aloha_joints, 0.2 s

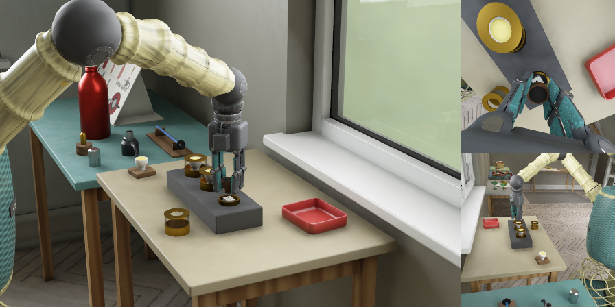R joints 136 18 48 102 -47 -64 -7, 700 1 100, 0 -1 -100, 90 -44 1, 31. Torso joints 426. Camera 580 -1669 746, 7 94 -32, 100 -8 -1
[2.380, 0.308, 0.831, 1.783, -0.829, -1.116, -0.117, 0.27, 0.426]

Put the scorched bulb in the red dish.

[2.392, 0.309, 0.836, 1.774, -0.816, -1.135, -0.126, 0.00, 0.426]
